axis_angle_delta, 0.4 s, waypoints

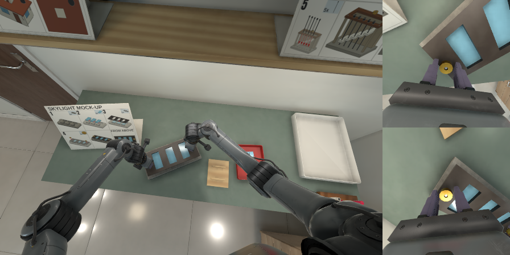R 467 -127 80, 1 0 -100, -71 70 -1, 39. L 462 142 79, 0 0 -100, -74 -67 0, 39. Base. Camera 215 -21 976, 37 -14 -92, -36 -93 0

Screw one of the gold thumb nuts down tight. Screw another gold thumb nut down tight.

right position: 0.1 0.0 0.0; rotation: 0.00 0.01 1.00 47.0
left position: 0.0 0.0 0.0; rotation: 0.00 0.00 1.00 47.3
base: 0.0 0.0 0.0
